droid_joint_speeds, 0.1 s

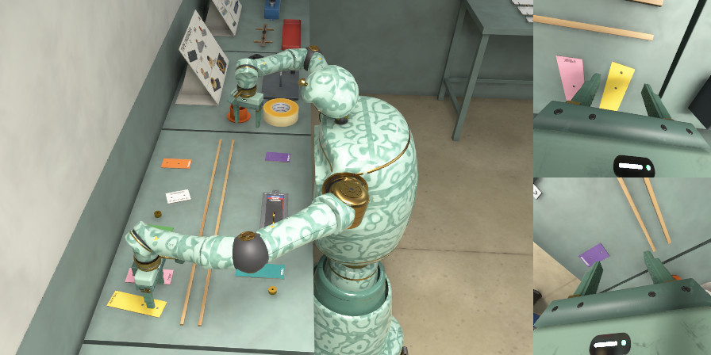R joints 112 80 -93 123 -124 119 -67, 398 -369 162, 0 -1 -100, 94 -34 0, 73. L joints 109 46 -112 71 129 -93 45, 591 365 78, -2 0 -100, 9 100 0, 73. Torso joints 263. Base. Camera 246 1274 1251, 4 -77 -64, -100 -6 1

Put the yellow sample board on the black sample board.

[0.00, 0.01, 0.00, 0.02, 0.00, 0.00, 0.01, 0.34, -0.27, -0.19, 0.08, -0.37, -0.11, 0.16, -0.40, 0.34, 0.001, 0.000, 0.000, 0.00]
